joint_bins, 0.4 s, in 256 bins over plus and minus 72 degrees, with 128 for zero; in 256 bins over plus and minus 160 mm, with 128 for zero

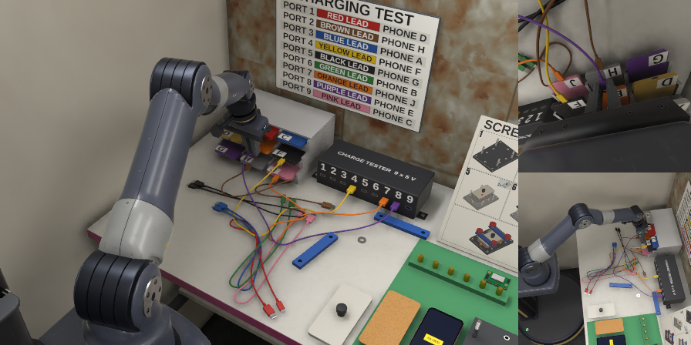R joints -18 64 50 -6 53 22, 696 181 69, 25 -1 -97, 2 100 -1, 11. Torso joints 505. Base. Camera -325 -537 980, 65 44 -62, 55 -83 -2

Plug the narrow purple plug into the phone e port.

128 131 122 128 131 127 0 128 128 128 128
